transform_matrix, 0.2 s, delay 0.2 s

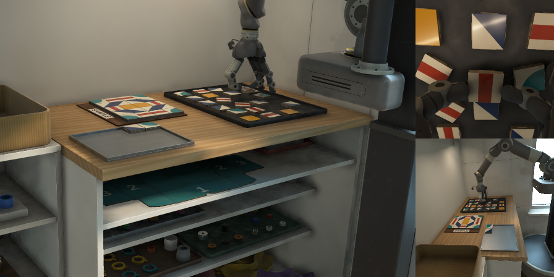R 661 -152 45, 0 1 -100, -7 -100 -2, 41, tips 0 -33 159, 30 97 176, 0 32 160, -30 97 176. Base. Camera -819 1243 498, 73 -61 -30, -63 -78 4
matrix: 0.997 -0.073 0.002 0.661 -0.073 -0.997 0.015 -0.152 0.001 -0.015 -1.000 0.045; gripper: 0.041; thumb: 0.000 -0.033 0.159; index: 0.030 0.097 0.176; middle: 0.000 0.032 0.160; ring: -0.030 0.097 0.176
base: 0.000 0.000 0.000

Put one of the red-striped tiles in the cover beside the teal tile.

matrix: 0.998 -0.064 -0.002 0.640 -0.064 -0.998 0.008 -0.091 -0.002 -0.008 -1.000 0.068; gripper: 0.026; thumb: 0.000 -0.025 0.155; middle: 0.000 0.020 0.156
